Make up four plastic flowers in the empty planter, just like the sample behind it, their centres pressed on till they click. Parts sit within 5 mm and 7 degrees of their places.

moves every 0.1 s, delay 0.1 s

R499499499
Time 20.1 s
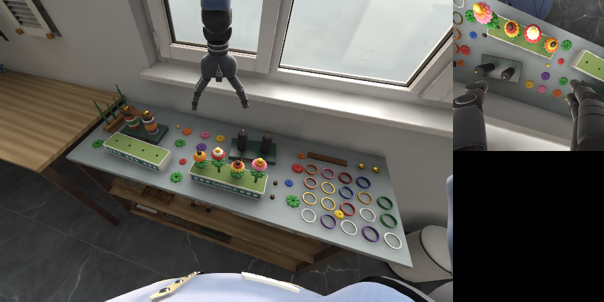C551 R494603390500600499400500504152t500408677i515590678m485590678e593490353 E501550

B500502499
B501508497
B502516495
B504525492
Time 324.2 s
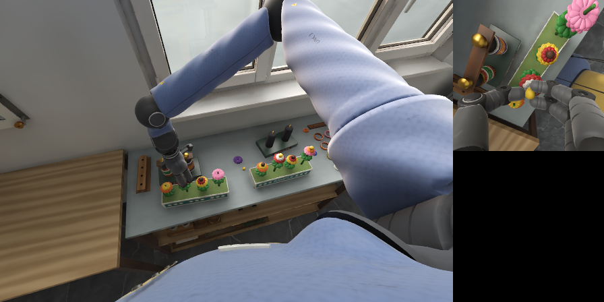C556 R452678340500600500564500423006t500483658i515512659m485513659e537548388 E485555

hold
R500495499
R499490497
R494490492
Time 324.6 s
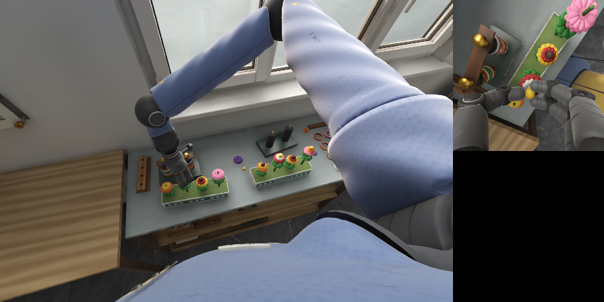C556 R452676340500600500564500423006t500483658i515512660m485513659e537546388 E485555

R488492487
R485494485e482498497
R485495485m500499500e482497497
R491497490
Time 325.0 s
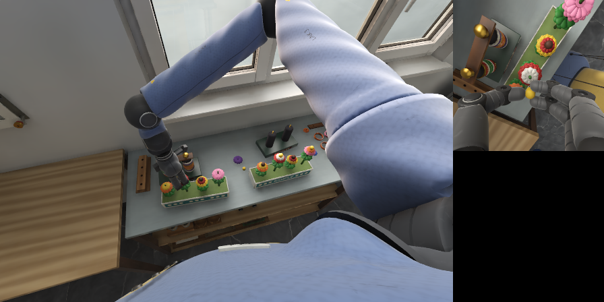C556 R447673335500600500564500423006t500483658i515512660m485513659e530544387 E485555

hold
Rt500501500
hold
hold
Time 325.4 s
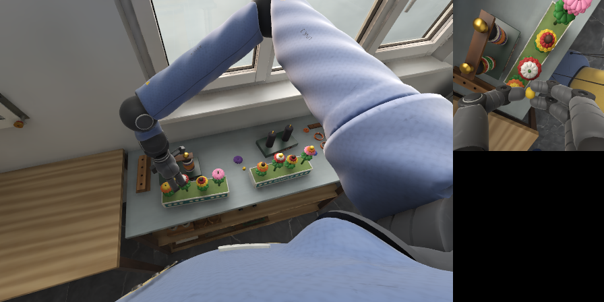C556 R446673334500600500564500423007t500483659i515512660m485513660e529544387 E485555

hold
hold
hold
hold
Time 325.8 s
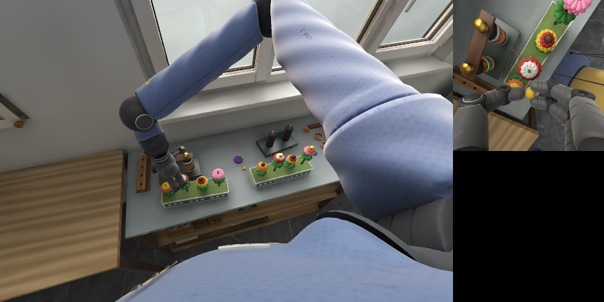C556 R446673334500600500564500423007t500483659i515512660m485513660e529544387 E485555

hold
R506502506
R512504512
R514504515t500502499i500498499
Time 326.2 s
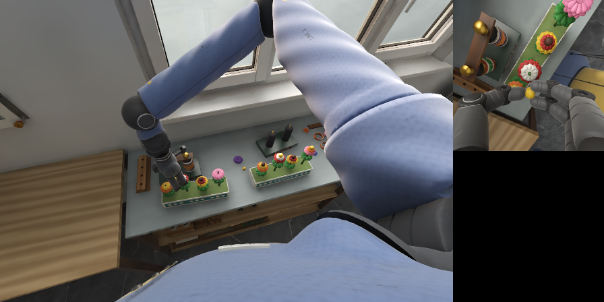C556 R448674336500600500564500423007t500483659i515512660m485513660e530545388 E485555

R512503512
R506503507
R501503501m500498500
R499503499
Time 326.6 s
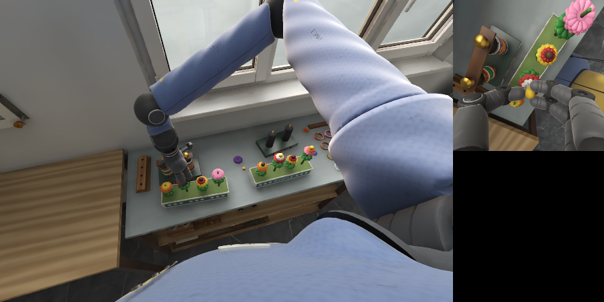C556 R452676340500600500564500423006t500483659i515511660m485513660e537546388 E485555

R499502498
R499502499
R500503499
hold
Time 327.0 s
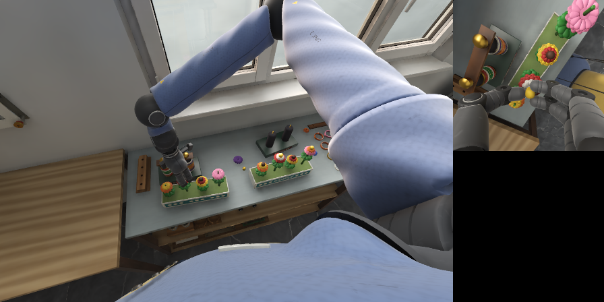C556 R452677341500600500564500423006t500483659i515511660m485513660e537547388 E485555

hold
hold
R499499498
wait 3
Rt500501499i500499499m500499499
Rt500499500i500499500m500499500
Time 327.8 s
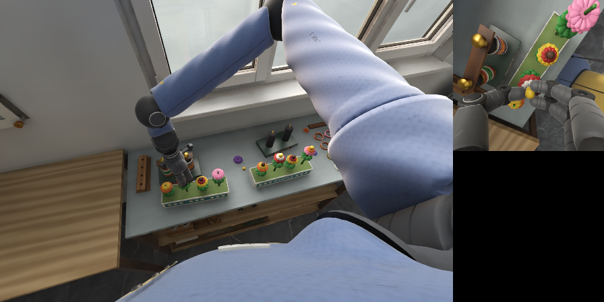C556 R452678340500600500564500423006t500483659i515511660m485513660e537547388 E485555

Rt500498500i500502500m500502500
Rt500497500i500503500m500503500
Rt500496500i500505500m500505500
Rt500496500i500508500m500507500
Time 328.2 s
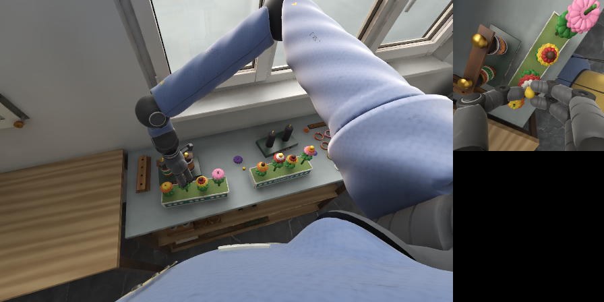C556 R452678340500600500564500423011t500481659i515513660m485515660e537547388 E485555

Rt500498500m500505500
hold
hold
hold
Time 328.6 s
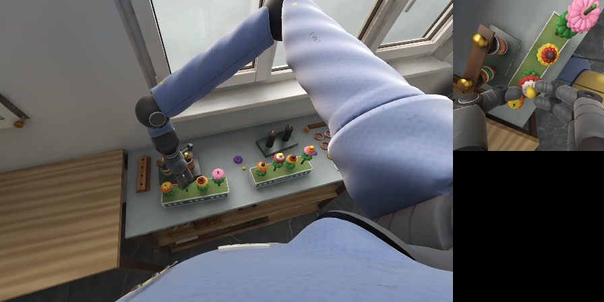C556 R452678340500600500564500423020t500478659i515520660m485521660e537547388 E485555

hold
hold
hold
hold
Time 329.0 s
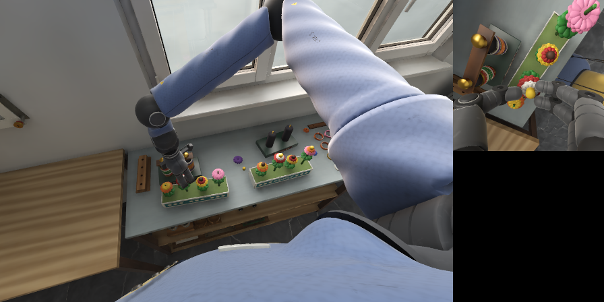C556 R452678340500600500564500423020t500478659i515521660m485521660e537547388 E485555

hold
R499492499
R499486499
R496487502
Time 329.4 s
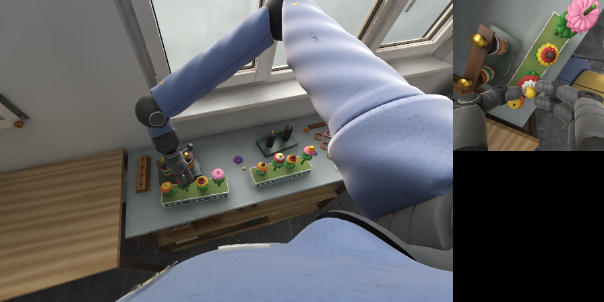C556 R452676340500600500564500423020t500478659i515521660m485521660e537545388 E485555

R493492506
R489497511
R487499514
R487500513e495499499
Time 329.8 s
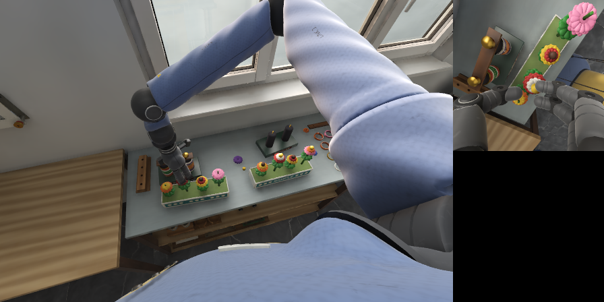C556 R449673343500600500564500423020t500478659i515521660m485521660e537544388 E485555

R491501509e496500499
R495505504e499504500
R498508499e499506500
R499508498e500508500
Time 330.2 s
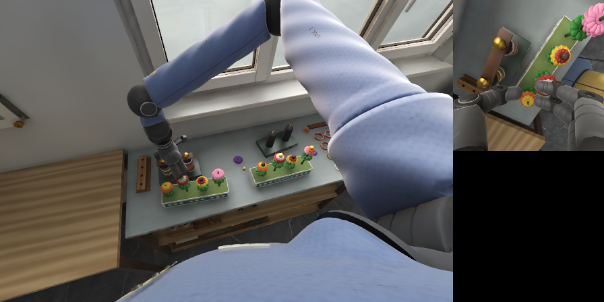C556 R446675348500600500564499423020t500478659i515521660m485521660e535544388 E485555

R499507499e499507501
R500507499e500507501
R499506500i500500501
R500509499
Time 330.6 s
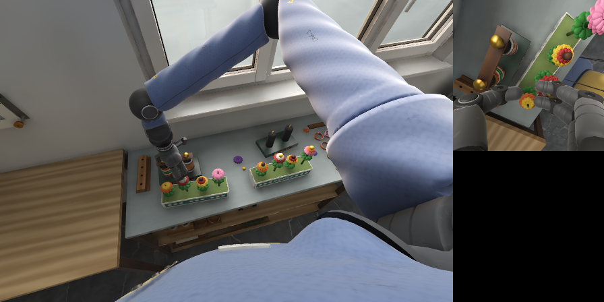C556 R446678348500600500564500423020t500478659i515520659m485520660e534546388 E485555

R500512499
R500514499
R500516499
Ri500501502
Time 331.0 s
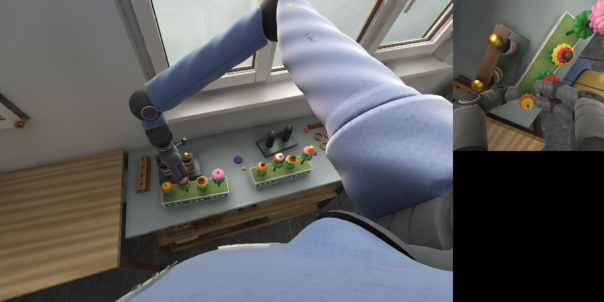C556 R445679348501600498564497423019t500478659i515520659m485520659e533548389 E485555

R501516499i500501503m500501502
Rm500501503
Ri500501504
hold
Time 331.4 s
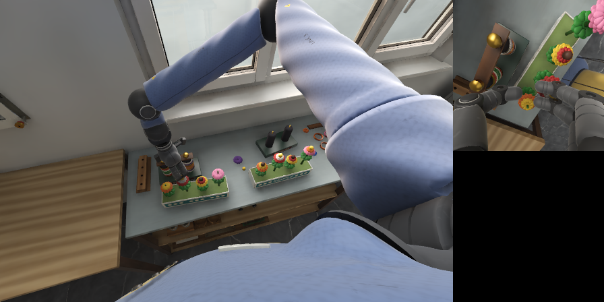C556 R445679348503600496564495423020t500478659i515520659m485520659e532548389 E485555

Rm500500504
R501514499t500498500i500503504m500503504
R501510499m500503503
R501504499t500498500i500503503m500503503
R500499499i500503502m500503502
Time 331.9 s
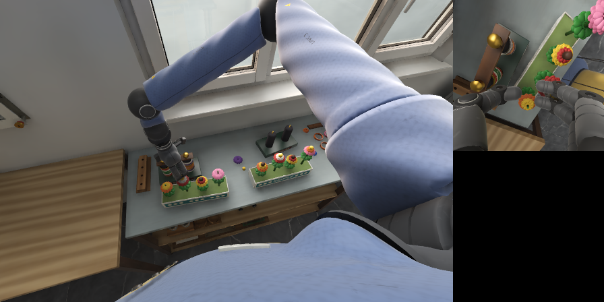C556 R445679349503600496563495423023t500476659i515522661m485522661e533548389 E485555

R500493499
R500488498m500501500
R500485497i500500499m500500499
R502489494i500499498m500499498
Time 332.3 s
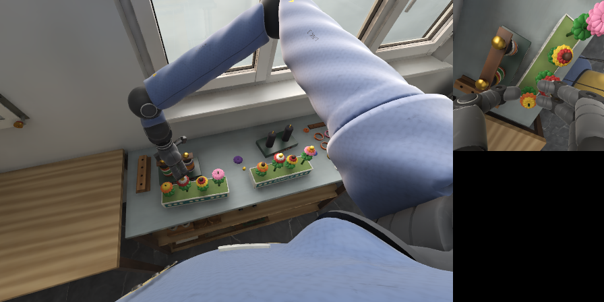C556 R446675348500600499564499423026t500476659i515524663m485524662e535545388 E485555

R506494491i500499498
R510498486
R513499483
R512501484
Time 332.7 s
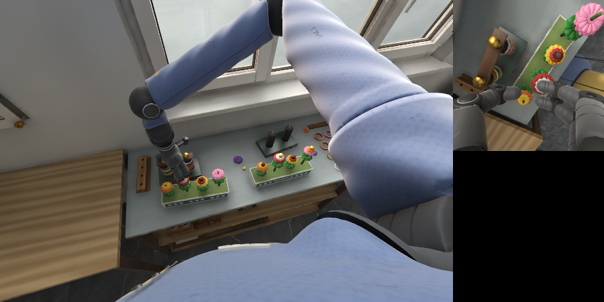C556 R449674343500600500564500423025t500476659i515523661m485523661e537544388 E485555

R509502488
R504506493
R500509497e499504500
R499510499e499505500
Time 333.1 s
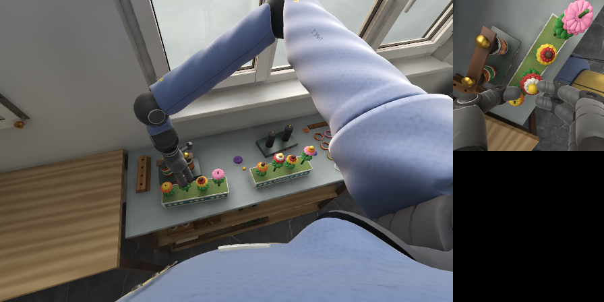C556 R452676340500600500564500423025t500476659i515523661m485523661e537546388 E485555

R499508499
R500505499
hold
hold
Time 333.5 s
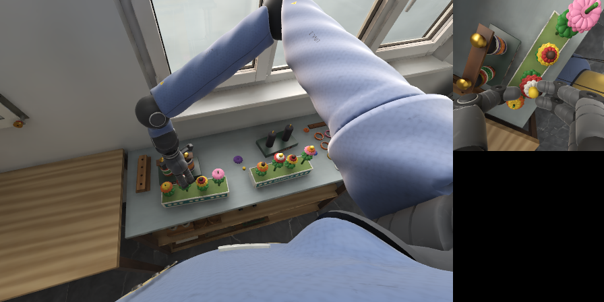C556 R452678340500600500564500423025t500476659i515523661m485523660e537547388 E485555

hold
Rt500505500i500494500m500495500
hold
Rm500495500
Rt500503500i500494500m500495500
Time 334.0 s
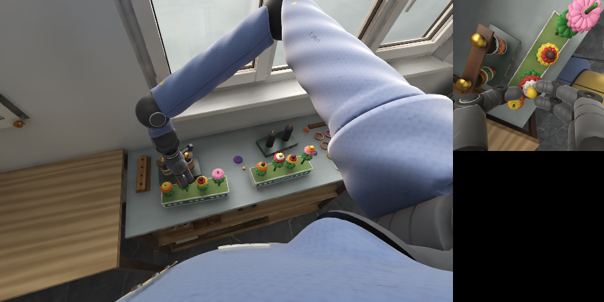C556 R452678340500600500564500423017t500480659i515518660m485519660e537547388 E485555

Rt500503500i500495500m500495500
Rt500499500i500495500m500495500
Rt500500498i500499499m500499499
Rt500503498i500499499m500499499
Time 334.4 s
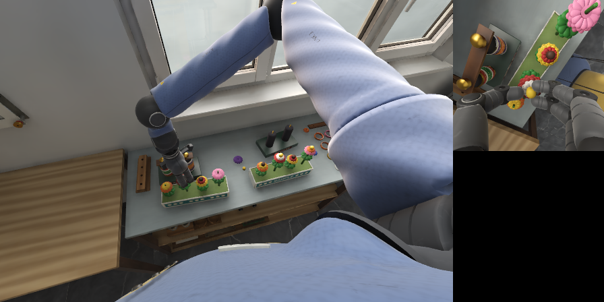C556 R452678340500600500564500423012t500479660i515514661m485515661e537547388 E485555

hold
Ri500498499m500498499
hold
hold
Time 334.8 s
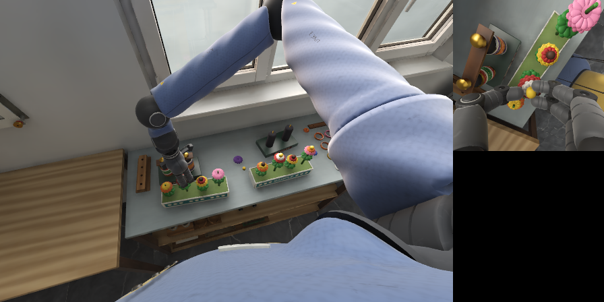C556 R452678340500600500564500423012t500480659i515514660m485515660e537547388 E485555

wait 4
R499498499
R499497499
R499496499
R499496499
